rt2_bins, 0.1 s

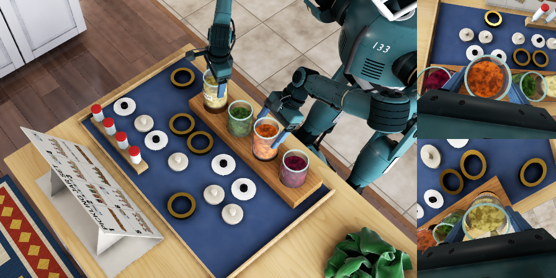R 467 -240 157, 8 -2 -100, -21 -98 0, 81. L 449 7 166, 57 -1 -82, -2 -100 0, 81. Base. Camera 1039 682 1497, -28 -47 -84, -84 54 -2

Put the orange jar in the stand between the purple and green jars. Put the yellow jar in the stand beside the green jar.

0 128 128 128 128 128 128 96 126 126 127 128 128 129 95 128 128 128
